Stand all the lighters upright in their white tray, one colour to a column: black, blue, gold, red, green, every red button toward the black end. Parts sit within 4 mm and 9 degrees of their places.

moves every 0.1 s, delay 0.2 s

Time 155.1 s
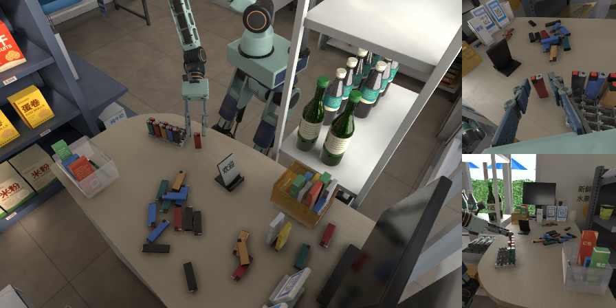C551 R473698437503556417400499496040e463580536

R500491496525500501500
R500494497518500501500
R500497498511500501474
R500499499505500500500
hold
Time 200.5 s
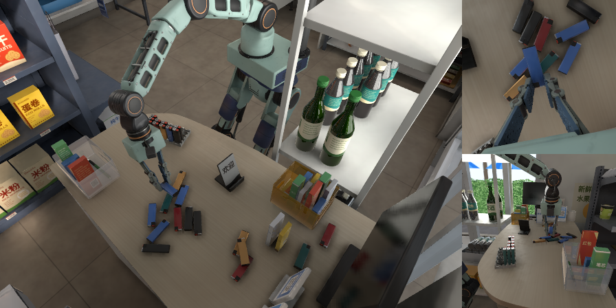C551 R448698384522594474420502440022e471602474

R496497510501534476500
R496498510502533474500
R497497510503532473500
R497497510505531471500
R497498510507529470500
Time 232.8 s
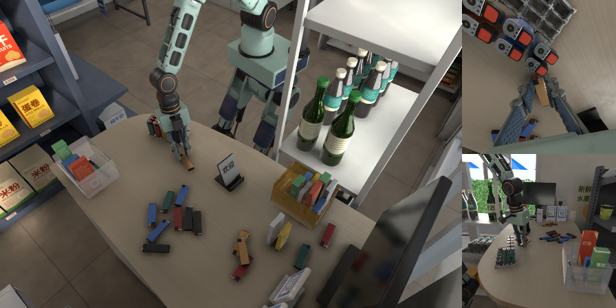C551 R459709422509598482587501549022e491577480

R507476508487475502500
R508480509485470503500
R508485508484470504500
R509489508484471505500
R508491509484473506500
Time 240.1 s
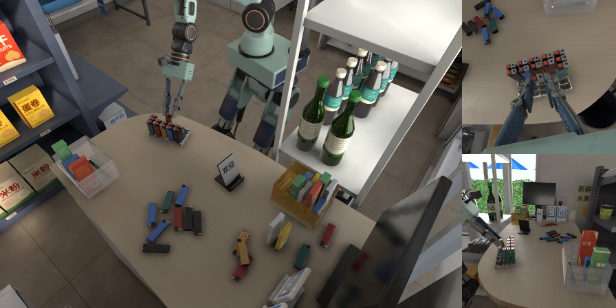C551 R448694457477579443407501537022e480565540

R498503496507500497500
R498502496506500498500
R498502496506500498500
R499502496506500498500
R498501495505500499500
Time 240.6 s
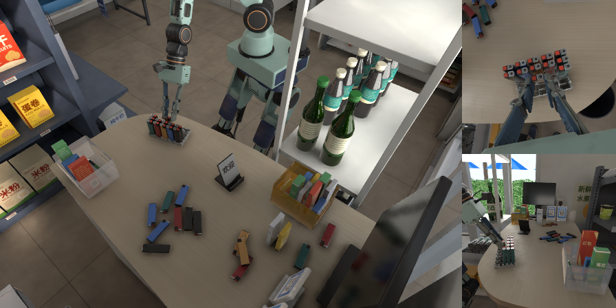C551 R446696454482586453407501537022e482564532

R498499495503500499500
hold
R500500499
hold
hold
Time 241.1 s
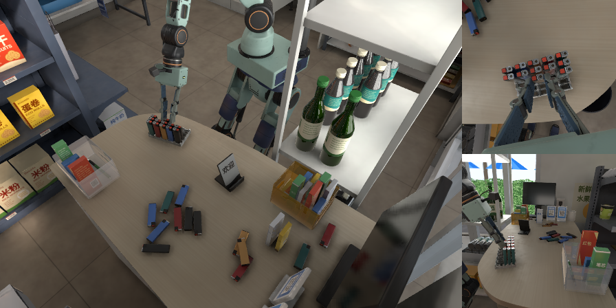C551 R446696453483589457407501537022e482563528

R500500500500500500510
R500500500500500500506
hold
hold
R500498500
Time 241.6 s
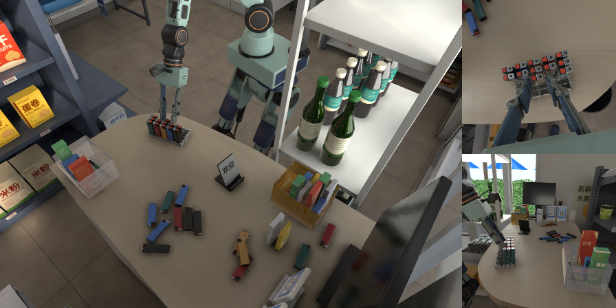C551 R446696453483589457407501537028e482563528

R500492500
R500486500500500500511
R500481501
R500480500
R500480500
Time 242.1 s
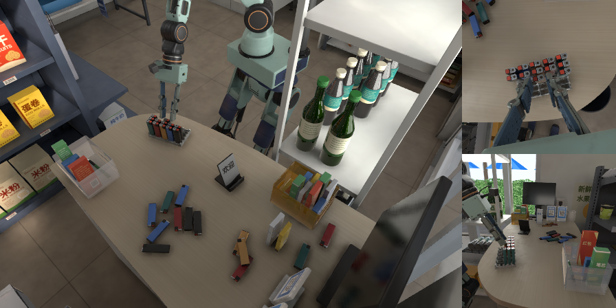C551 R446690453483589457407500537036e486561532

R500483500
R500491500
R499498499
hold
R500500500
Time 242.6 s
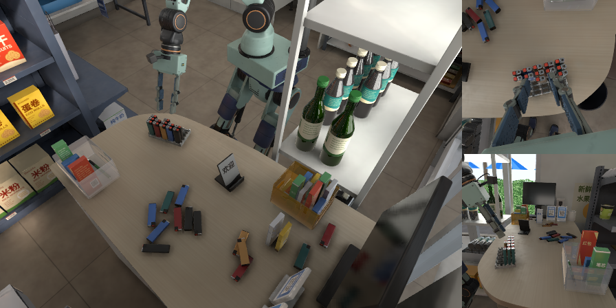C551 R446683453483589458407500537040e490559535

B498500500
B489499500
B476497500
B468495500
B472496500
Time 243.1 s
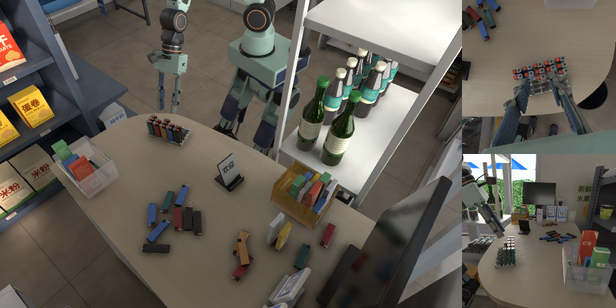C551 R449684456484589458407501537040e493559539

B485498500
hold
hold
hold
hold
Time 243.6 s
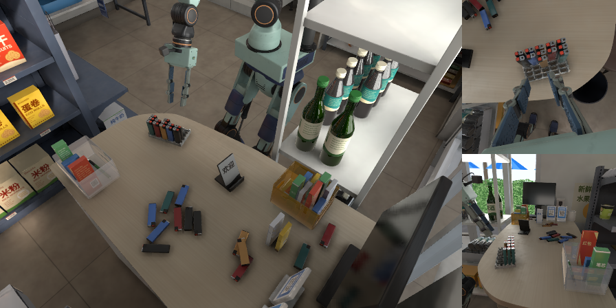C551 R454684462483589457407500537040e498559545

hold
R501497496499506497490
R502494491497513492500
R503494483496522486500
R505495474495531481500
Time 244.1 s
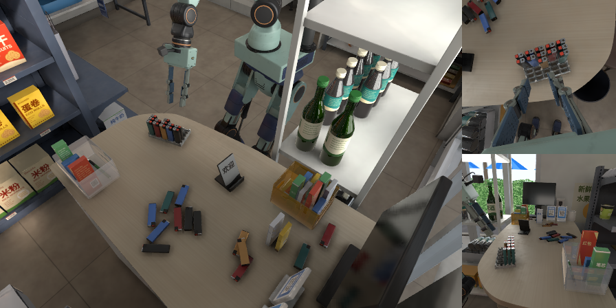C551 R454682460484589457411506546031e498559544

R508496460494534480500
R512497449494533481500
R513498442495530482500
R514498439496528483500
R514499439497526484500
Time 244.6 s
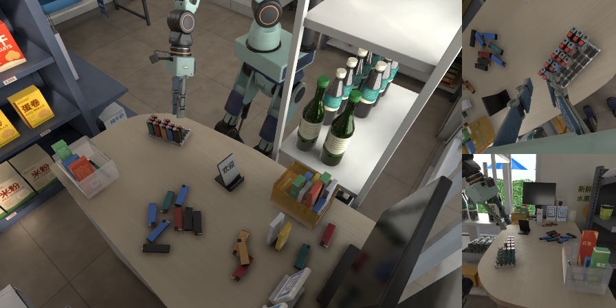C551 R459680437490589455460538583030e498560526

R514499438497525485500
R514500438497524485500
R514500438497523486500e503519458
R514501438497523486500
R514502439498523486500
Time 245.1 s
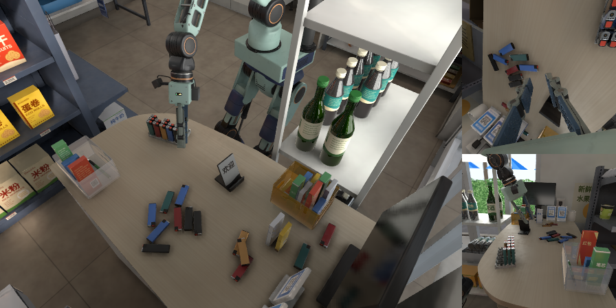C551 R466679403495588454515547587030e499569501

R514503438498524485500
R514506438498526485500
R513511440498527484500
R513516441497529482500
R510526448498532480500
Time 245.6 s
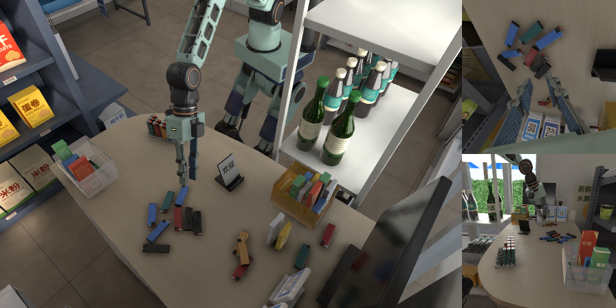C551 R473682369499588453565536567030e505586476

R508535456499534478500
R506543468499533479500
R503546477499529481500
R500534488498518489500
R498519497498507496500
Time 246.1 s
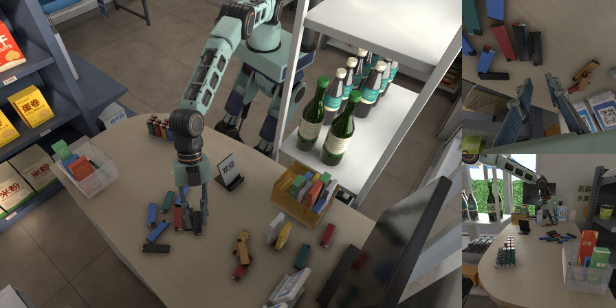C551 R478700347505587451599504516030e507616459

R498505501
R498502501500500500500
R498501500
hold
hold
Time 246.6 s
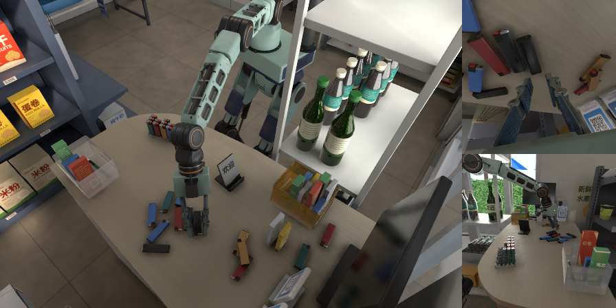C551 R478705346505586450599500510030e507620459

R499502500500501500500
R499504500
R499505500500501500500
R499505500
R500506500
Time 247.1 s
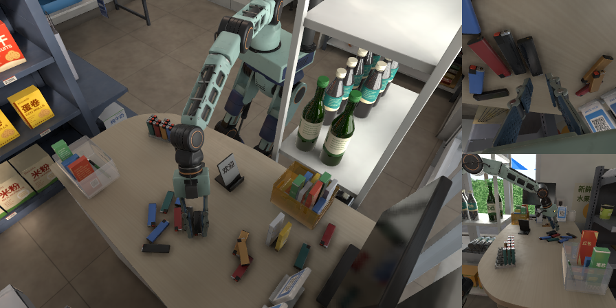C551 R477707346504586450600500509030e507620458

R500505500
R500504501
R500503503
R500501505
R499500505
